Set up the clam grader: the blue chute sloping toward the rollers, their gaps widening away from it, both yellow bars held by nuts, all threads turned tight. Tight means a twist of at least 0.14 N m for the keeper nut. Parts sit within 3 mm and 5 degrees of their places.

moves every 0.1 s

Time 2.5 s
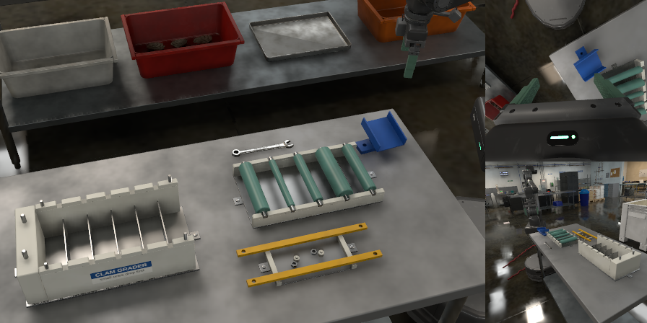C545 R610738582500600500488500401110e693640582

hold
R501497500
R501491500e500491500
R500482500e499482500
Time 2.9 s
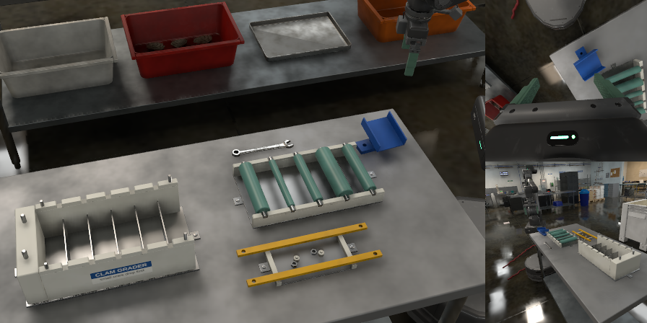C545 R610735582500600500488500401110e693638582

R500476500e500477500
R500473500e502478500
R501475500e502479500
R501478501e500479500
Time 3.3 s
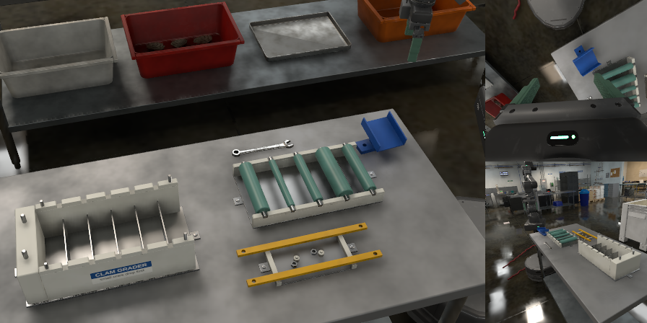C545 R610725582500600500488500401110e694629582

R501479501e500479500
R500481500e499479500
R500487500e497481499
hold
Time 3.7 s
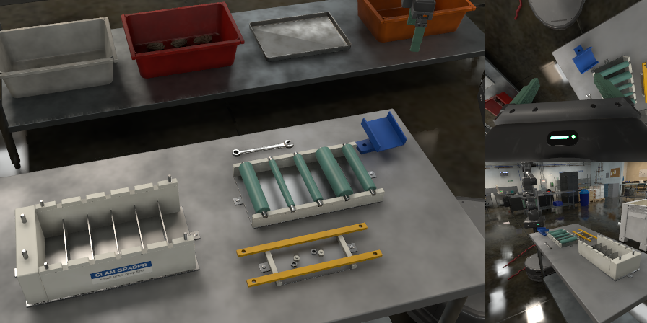C545 R609718582500600500488500401110e693620582

hold
R501500500
hold
hold
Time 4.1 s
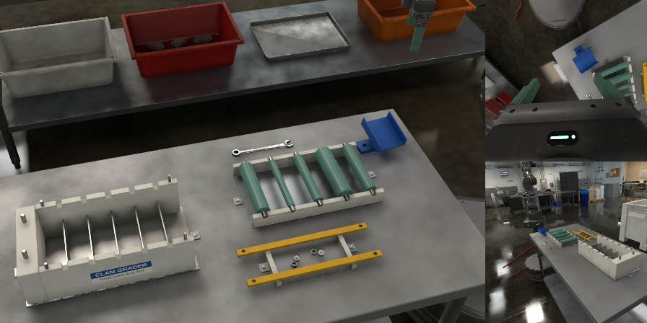C545 R610718582500600500488500401110e693620582

B501499501
B506494503
B514485507
B522476511
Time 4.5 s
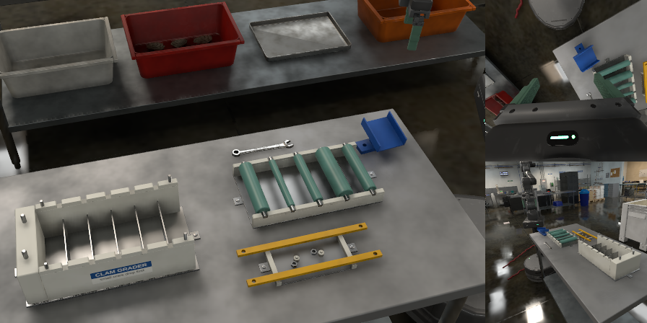C545 R607718584500600500490500401110e691620585

B530468514
B536462517
B541457520
B544454521
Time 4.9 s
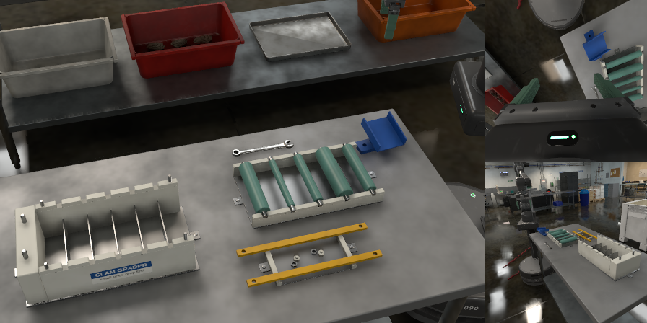C545 R593718597500600500495500400110e678620601

B545452522
B545452522
B544453522
B541457520
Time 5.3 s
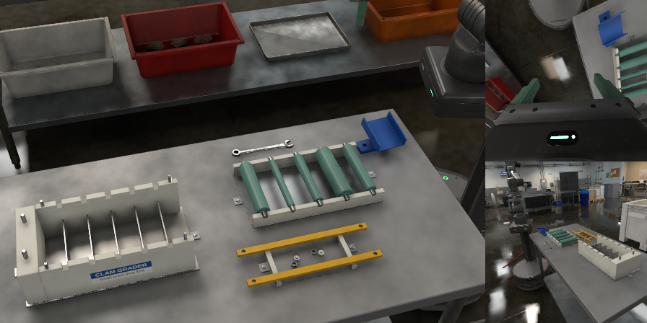C545 R577718610500600500501500400110e660620620

B536462517
B530468514
B523476511
B515484508
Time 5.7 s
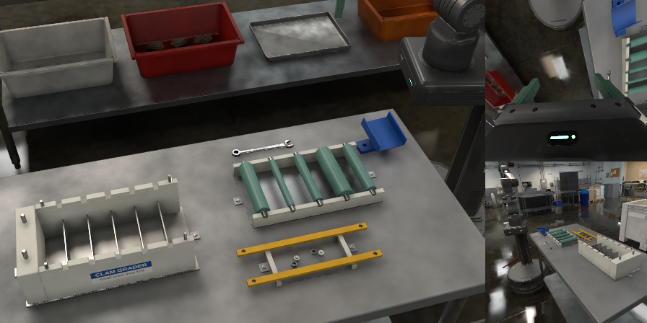C545 R563718620500600500505500400110e647620633

hold
B502497505
B502495512
B505491523
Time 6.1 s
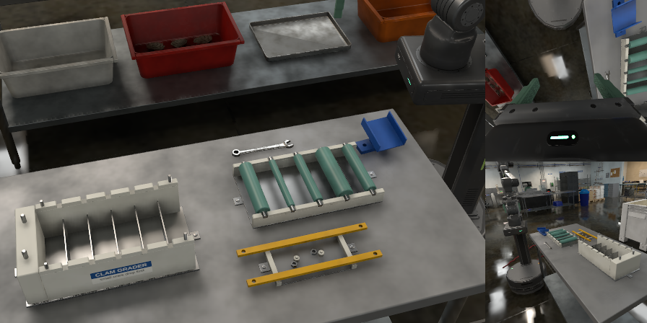C545 R563718618500600500508500400110e645620635

B508486533
B511482542
B514479551
B516476559
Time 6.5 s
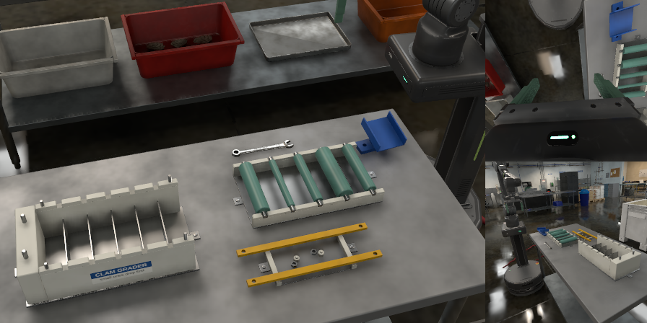C545 R561718612500600500521500402110e640620639

B517473566
B518471571
B520470576
B522469579
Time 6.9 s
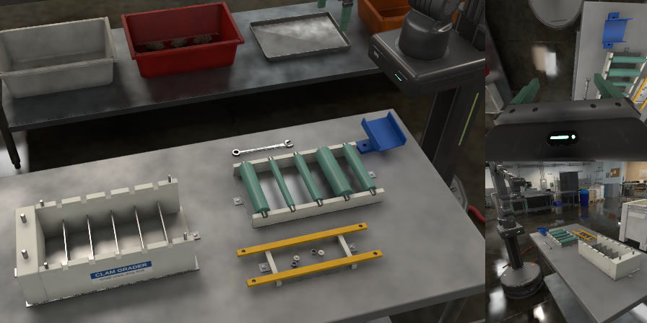C545 R560718600500600500542500409110e632620644

B522468581
B522467582
B522467582
B521468580
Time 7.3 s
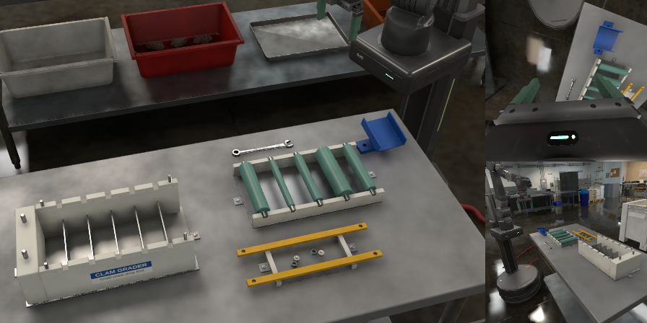C545 R562718588500600500563500422110e622620647

B520469577
B519471573
B518473567
B516475560
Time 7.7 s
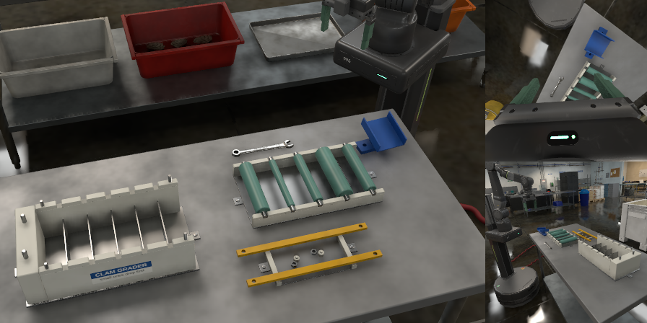C545 R566718579500600500576500435110e612620648

B514478553
B511482545
B509486536
B506490526
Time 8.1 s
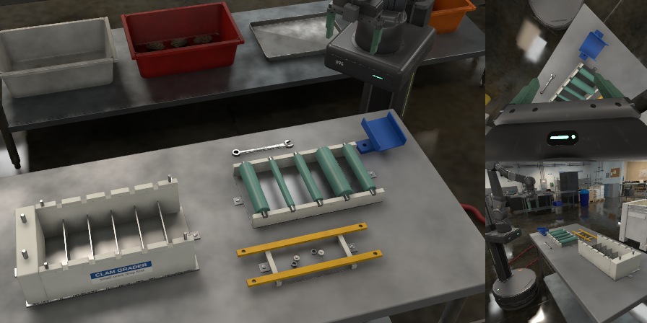C545 R570718572500600500585500447110e606620648

B504493516
B502496507
B503492507
B508481514
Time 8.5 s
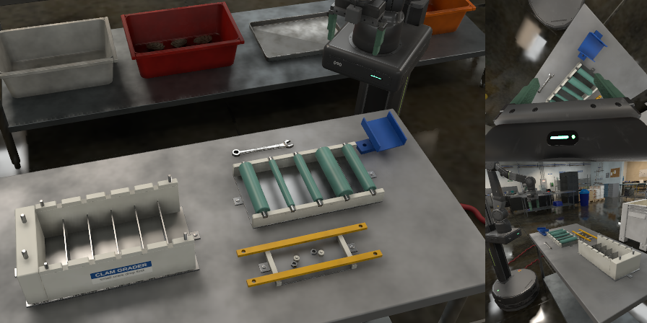C545 R570718571500600500586500450110e603620648

B513467524
B518456532
B522448539
B524444542
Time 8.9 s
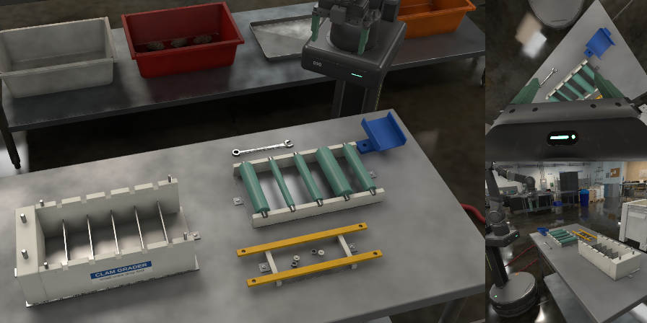C545 R559718570500600500591500458110e587620649

B524443543
B523445541
B521451537
B517460531
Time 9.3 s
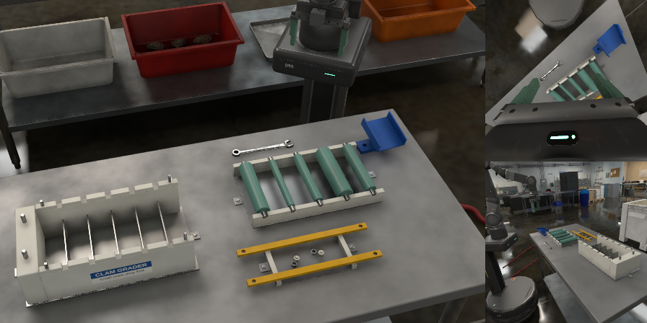C545 R548718567500600500595500468110e565620649

B512471523
B506484512
hold
hold
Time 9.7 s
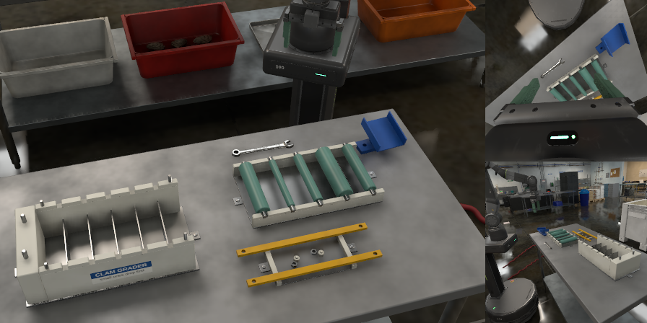C545 R544718566500600500596500472110e557620648

hold
hold
hold
B501498502
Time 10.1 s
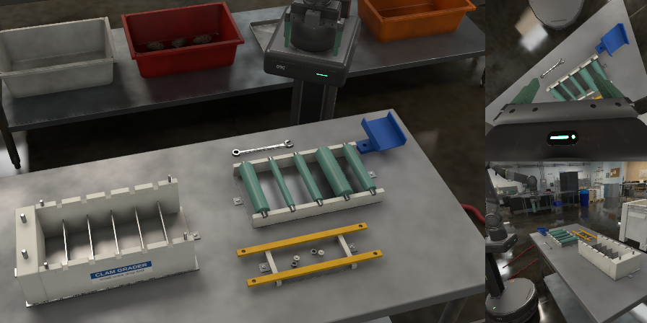C545 R544718566500600500596500472110e557620648

B503492506
B506484512
B510475519
B514467526
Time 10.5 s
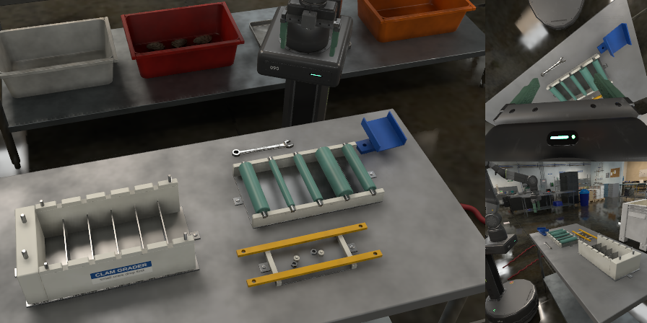C545 R542718565500600500597500476110e552620648

B518460532
B521453537
B523448542
B525443546
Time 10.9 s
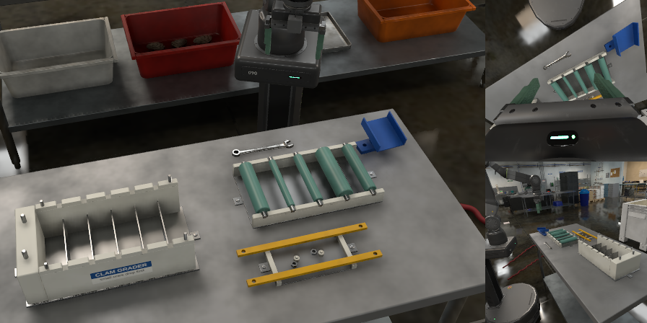C545 R531718560500600500599500488110e534620644

B527440549
B528437550
B529436551
B529435552
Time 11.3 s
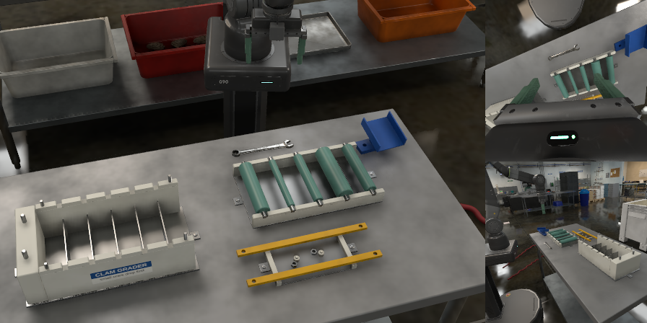C545 R519718552500600500600500503110e510620635

B529436551
B528439549
B526442547
B524446544
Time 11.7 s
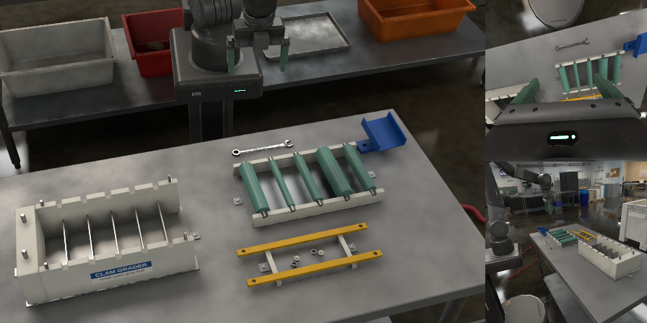C545 R511718543500600500599500515110e488620623

B522451539
B519458533
B515465528
B511473522
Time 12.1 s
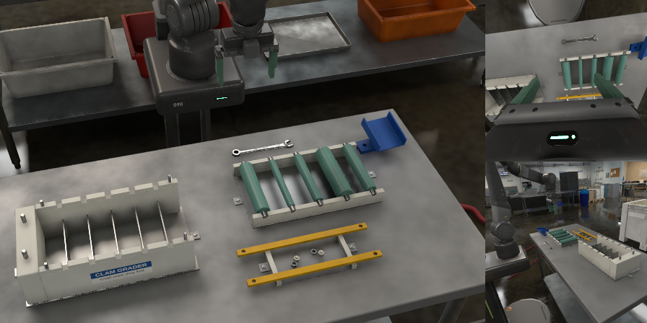C545 R504718535500600500596500526110e473620613

B508481516
B504489509
hold
hold
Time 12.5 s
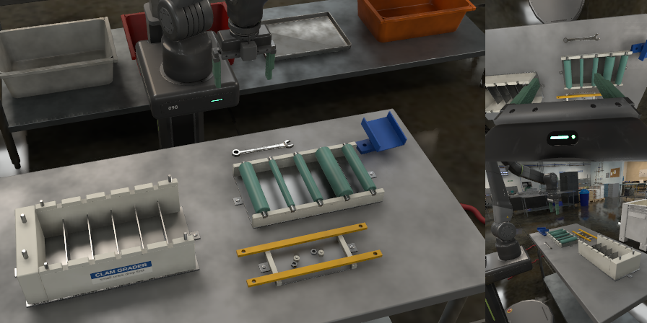C545 R503718533500600500596500529110e469620610

hold
hold
hold
R512507499500500500460
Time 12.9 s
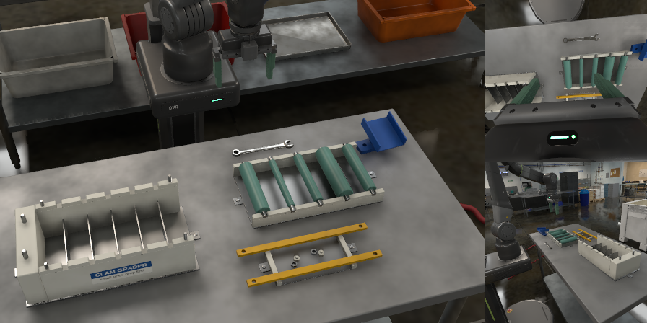C545 R503718533500600500596500529110e470620610

R527515498500500500460
R540523496500500500460
R545526495
R548527495
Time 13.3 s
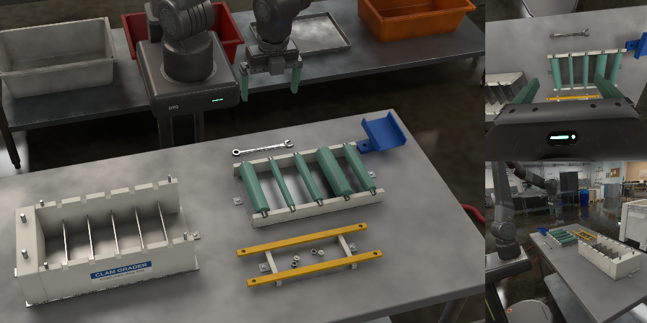C545 R520728532499600500596501529110e479622602

R548527496500501499500
R548528496
R548528495500500499460
R547528495500500499481
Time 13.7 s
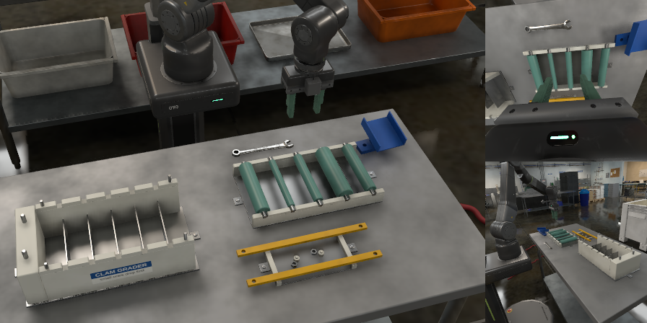C545 R539739530499600500596501528055e494627592

R545528496
R538530497
R529531498
R517526499
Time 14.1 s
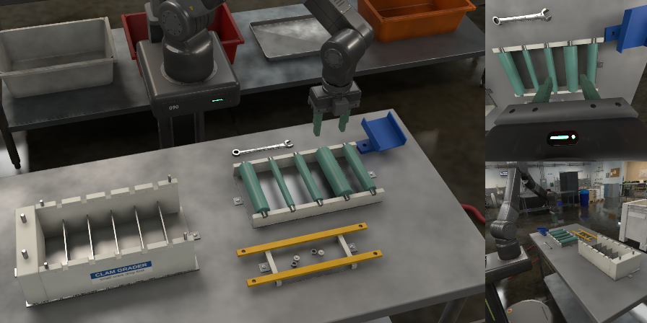C545 R555752529499600500596500528055e509636584

R508519499
R502509500
R499503501
hold
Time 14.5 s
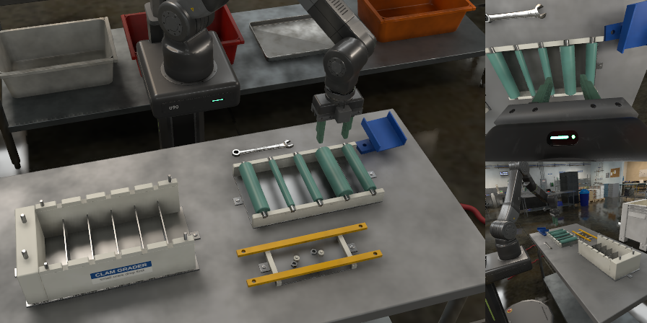C545 R558757529500600500596500528055e512638582

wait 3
R498498501
hold
R498498501
hold
hold
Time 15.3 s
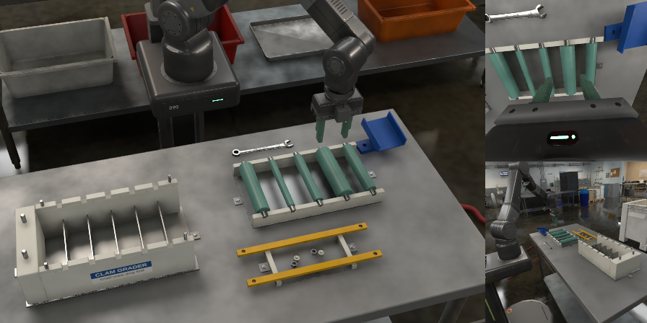C545 R558757529500600500596500528055e512638583

hold
R501510499
R503522497
R505530496
R504531496
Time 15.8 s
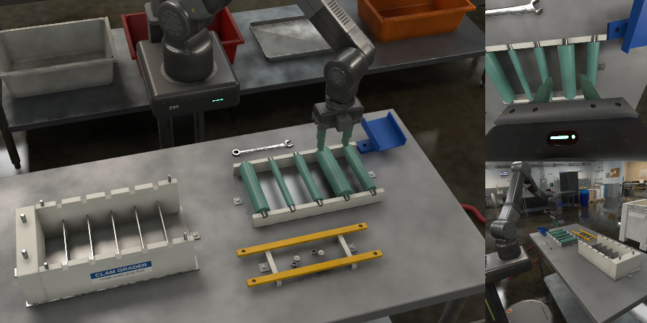C545 R559763528500600500596500528055e516642579

R502533498
R500533500
R499530501
R499524501
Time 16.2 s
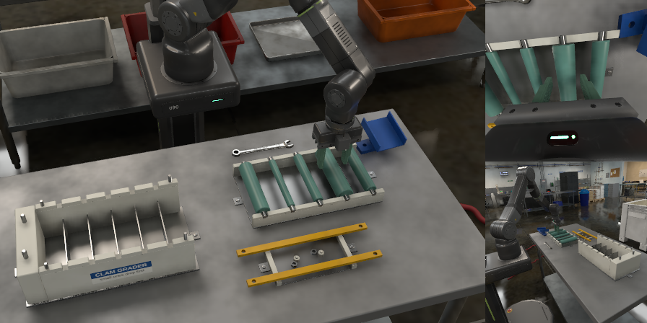C545 R560779527500600500596500528055e523650574

R499517501
R498511501
R499505501
hold
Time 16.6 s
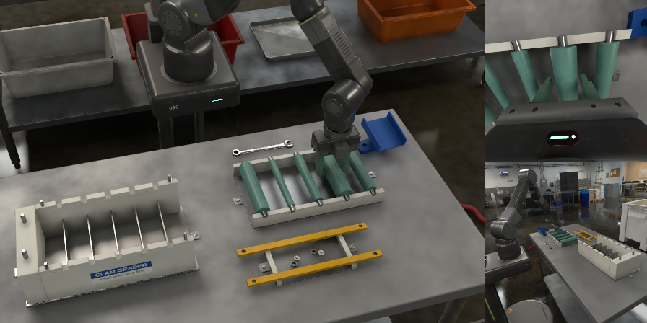C545 R560784527500600500596500528055e526653572

hold
R499499500
R499499500500500500460
R499499500500500500460
R499499501500500500460
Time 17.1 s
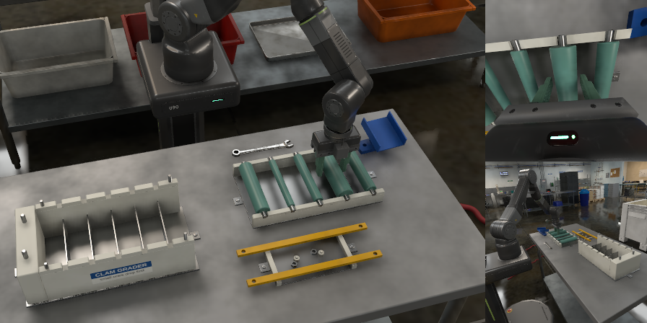C545 R560785527500600500596500528051e526653572

hold
R498499501500500500460
hold
R498498500
R499490500
R498480500
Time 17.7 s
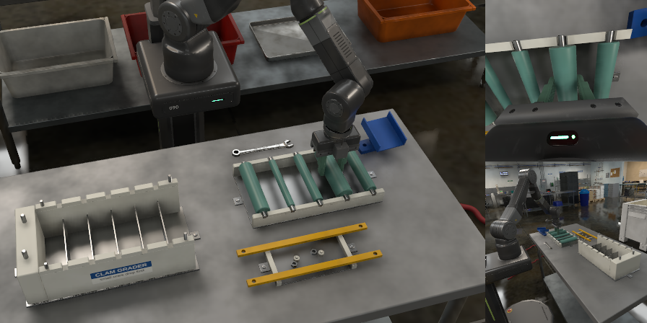C545 R560784527500600501596500528041e525652573

R495468499
R489461496
R476464491
R464473486
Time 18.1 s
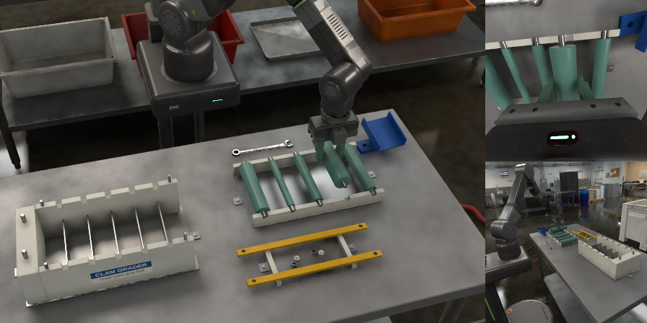C545 R555770525500600500596500528041e517644576

R454481482
R450484479
R448485479
R448485479
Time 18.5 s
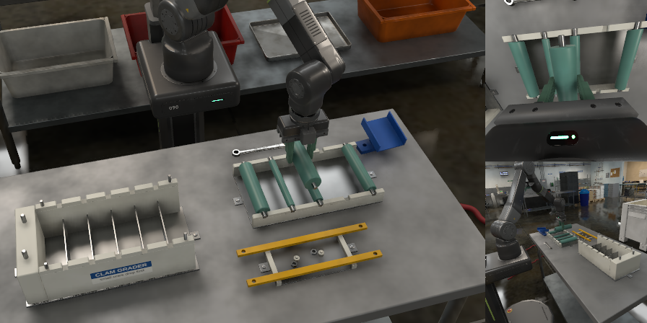C545 R535763516500600501596499528041e504638573

R448486480
R448486480
R448485479
R448485479
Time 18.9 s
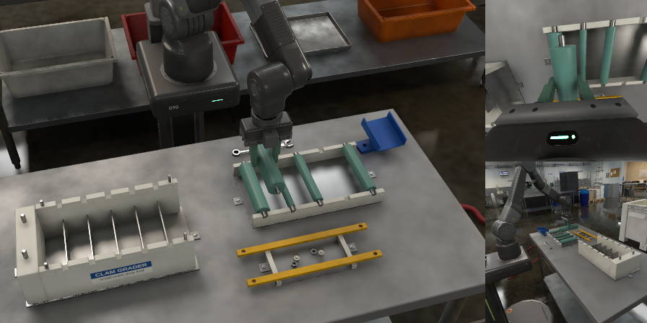C545 R513758507500600501596499528041e493635571

R448486479
R448486479
R448486479
R448486479
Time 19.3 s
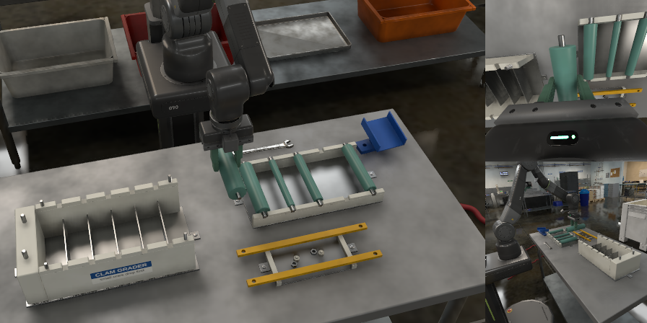C545 R491752497500600501596499528041e482634567

R448489479
R448492479
R448495479
R448497479
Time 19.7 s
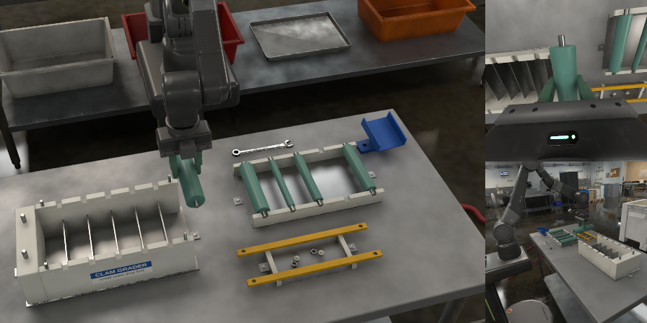C545 R469749488500600501596499528041e473636562

R448498479
R448498479
R448498479
R448498479
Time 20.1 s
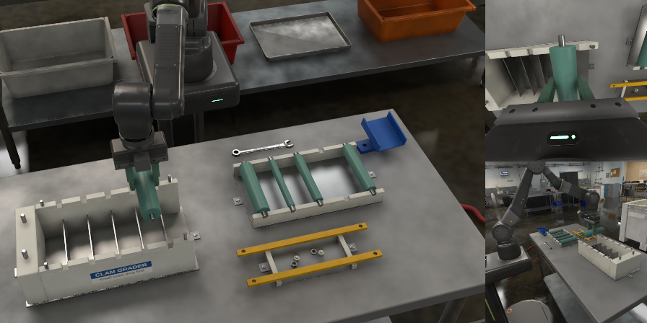C545 R447749478500600501596499528041e463641554

R448498479499500500500
R448499479
R448499480
R449499480
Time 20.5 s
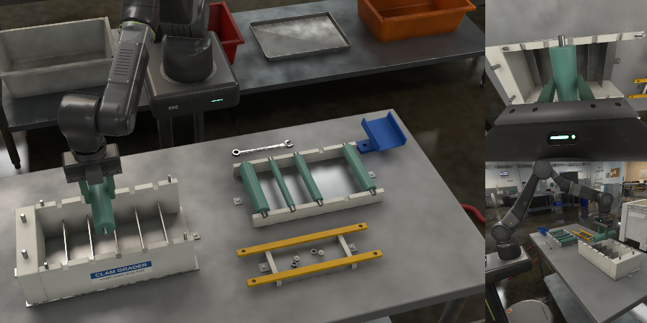C545 R427750469501600501596499528041e452649546

R453502481
R460506484
R473514490
R485520495
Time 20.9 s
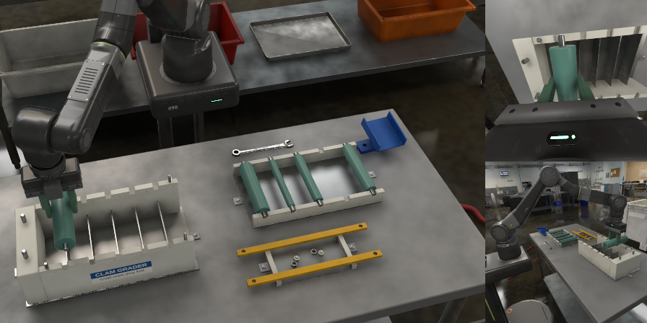C545 R407753461501600501596499528041e443658538

R493519498
R498513499
R500506501
hold
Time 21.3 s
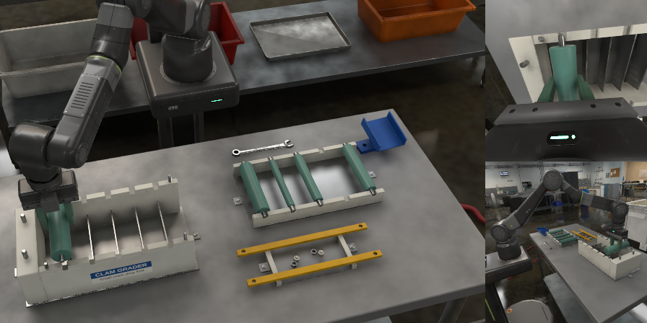C545 R405760460500600501596499528041e441662536

hold
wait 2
R502498501
R503498501
R503497502
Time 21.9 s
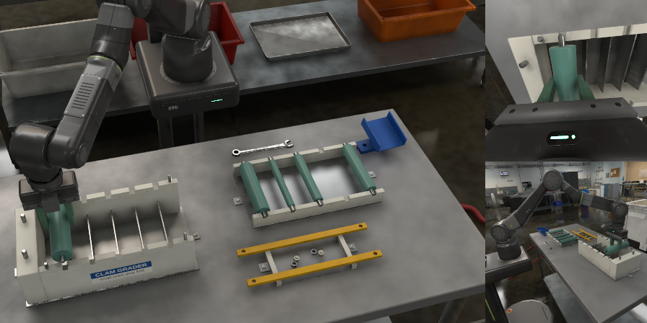C545 R405760460500600500596499528041e441662536

hold
hold
R501498501
hold
R500498502
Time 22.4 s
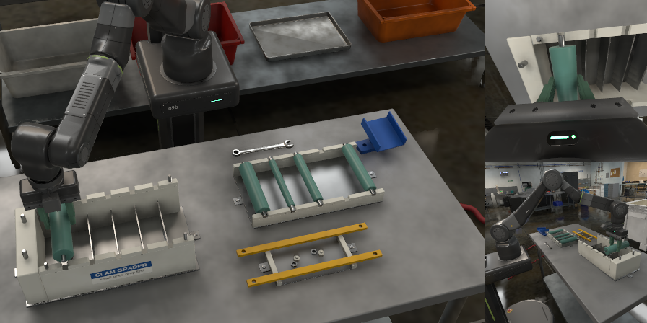C545 R406760460500600500596499528041e441662536

R499498503
R499502503
R500507503
R501510502
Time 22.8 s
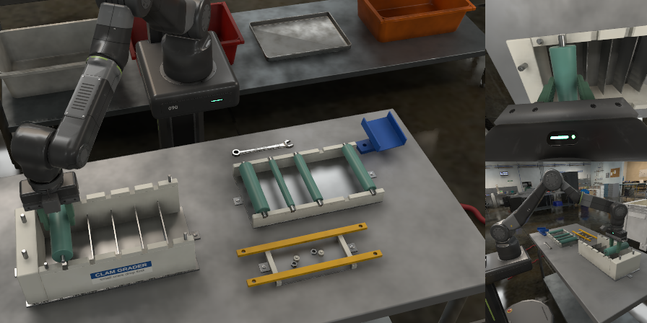C545 R405762461501600500596499528041e441662536

R501511501
R501511500
R501509501
R501505501
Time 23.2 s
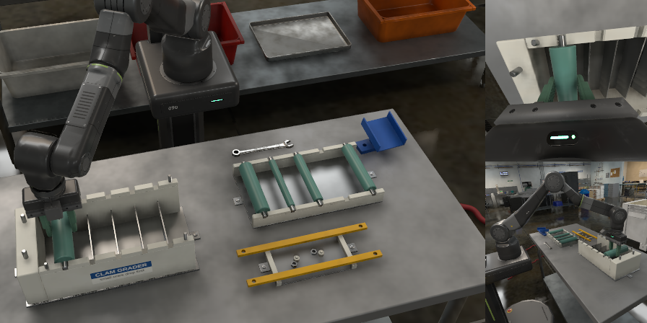C545 R405768461500600501596499528041e441664534

hold
R501499501
hold
R501500501499500500510
R501500501499500500507
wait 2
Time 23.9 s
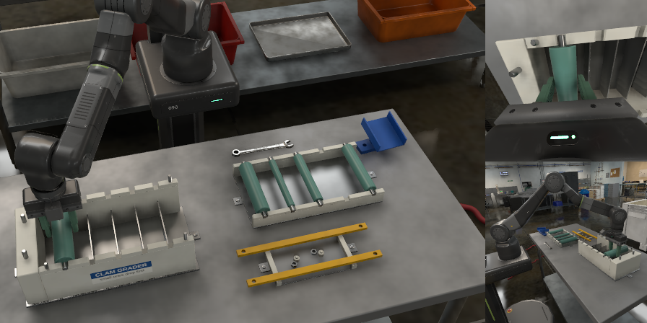C545 R405768461500600501596500528045e441665534

hold
hold
hold
R501492501
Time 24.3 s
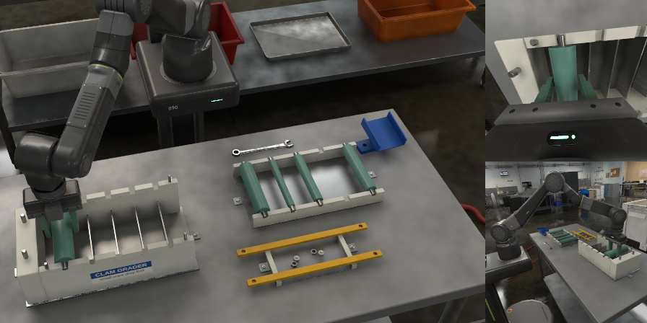C545 R405768461500600500596500528048e441664534

R501483501
R503472502
R507465505
R518468509
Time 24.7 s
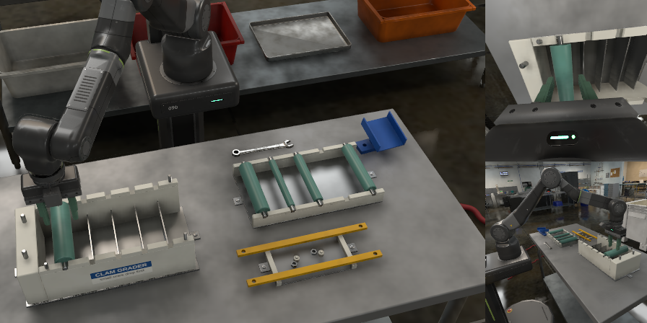C545 R407756462500600500596500528048e442659538

R530479515
R541489520
R548495524
R551498525
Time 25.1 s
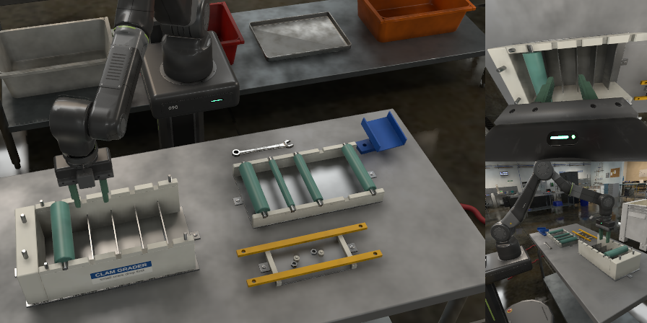C545 R425752471500600500596500528048e451649546

R552499525
R552499525
R552499526
R552499526
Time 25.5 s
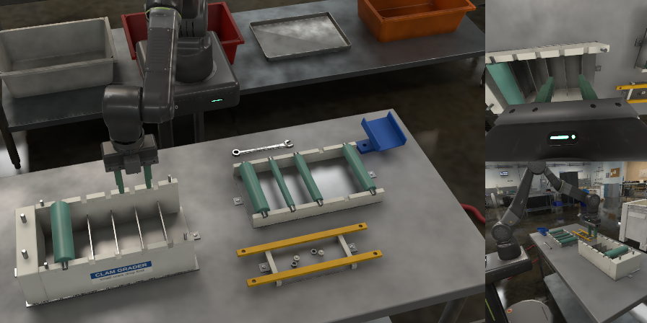C545 R447752481500600500596500528048e462641554

R551499526
R551499525
R551498525
R552500525501500499500
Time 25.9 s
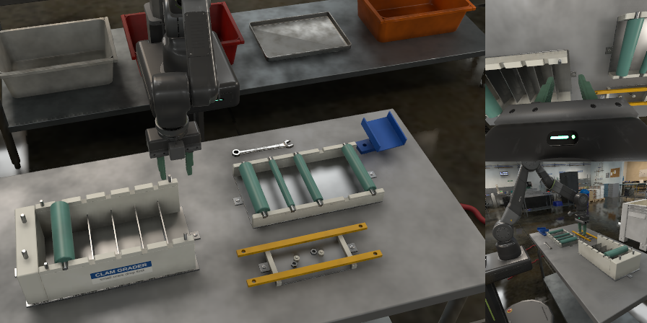C545 R468752492500600500596500528048e471635563

R551502525
R551506525
R550511525
R549515524
